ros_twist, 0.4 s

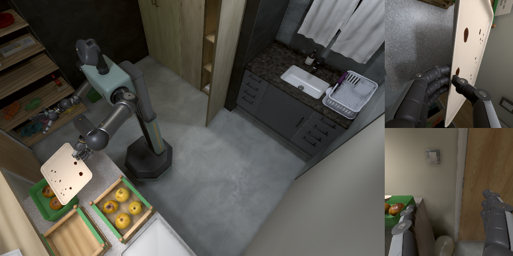R 564 -262 1169, 98 1 -18, 2 -100 5, 126, tips 0 -75 145, 23 74 147, 0 74 147, -23 74 147. L 483 164 1170, 57 -1 -82, 82 0 57, 0, tips 0 12 145, 23 -5 145, 0 -5 145, -23 -6 145. Base. Camera 367 1065 2427, -38 -37 -85, -70 71 0

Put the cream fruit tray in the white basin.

right_twist: {linear: {x: 0.000, y: -0.004, z: -0.001}, angular: {x: 0.00, y: 0.00, z: 0.00}}
right_gripper: {position: 0.126}
right_thumb: {thumb_x: 0.000, thumb_y: 0.000, thumb_z: 0.000}
right_index: {index_x: 0.000, index_y: 0.000, index_z: 0.000}
right_middle: {middle_x: 0.000, middle_y: 0.000, middle_z: 0.000}
right_ring: {ring_x: 0.000, ring_y: 0.000, ring_z: 0.000}
left_twist: {linear: {x: 0.000, y: -0.005, z: 0.001}, angular: {x: 0.00, y: 0.00, z: 0.00}}
left_gripper: {position: 0.000}
left_thumb: {thumb_x: 0.000, thumb_y: 0.000, thumb_z: 0.000}
left_index: {index_x: 0.000, index_y: 0.000, index_z: 0.000}
left_middle: {middle_x: 0.000, middle_y: 0.000, middle_z: 0.000}
left_ring: {ring_x: 0.000, ring_y: 0.000, ring_z: 0.000}
cmd_vel: {linear: {x: 0.003, y: 0.039}, angular: {z: 0.174}}
